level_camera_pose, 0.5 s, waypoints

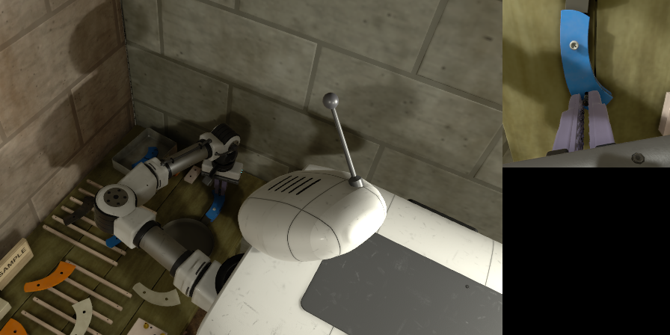R 13 1193 929, -1 100 0, -97 -1 24, 7. Base. Camera 1237, 7 76 65, 100 -9 0
R503798482499600500403499524007 B500500500

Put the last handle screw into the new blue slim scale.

R503801482499600500403499524000
